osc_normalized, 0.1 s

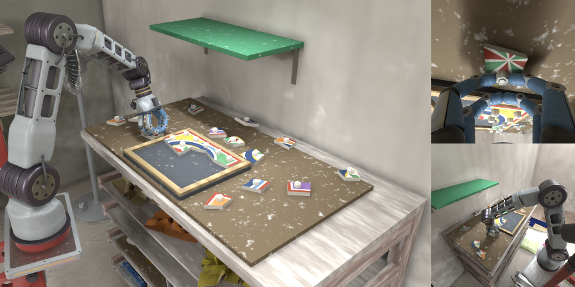R 769 203 35, 18 -33 -93, 86 52 -1, 16, tips 18 -17 131, 18 15 130, -18 6 131, -18 -6 131. Base. Camera 396 -1129 712, 37 80 -47, 91 -42 0

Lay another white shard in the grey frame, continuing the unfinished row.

[0.000, 0.000, 0.000, 0.000, 0.000, 0.000, 1.00, 0.000, 0.008, -0.001, 0.000, -0.007, -0.002, 0.000, -0.009, 0.001, 0.000, 0.011, 0.001, 0.000, 0.000, 0.000]
